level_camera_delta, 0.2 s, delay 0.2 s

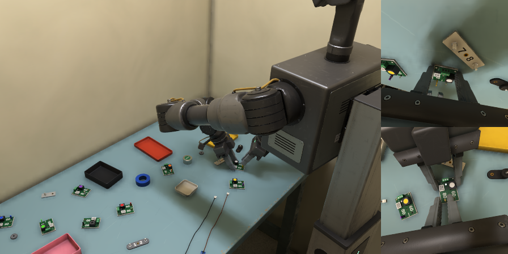R 227 908 1164, -48 87 13, 27 0 96, 13. L 185 938 1186, 48 87 -14, 27 0 96, 44. Base. Camera 954, 0 54 84, 100 -1 0

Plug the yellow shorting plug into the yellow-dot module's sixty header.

R499502500 L500502500500500500490 B500500500
